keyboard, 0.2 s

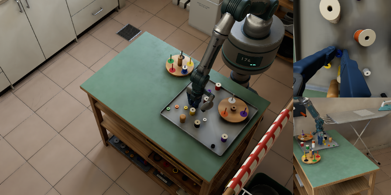R 220 1495 1000, 0 100 0, 73 0 -69, 18. Base. Camera 2331, -3 81 58, 100 4 0

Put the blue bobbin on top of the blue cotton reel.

> a1 r20 w8 q2 x6
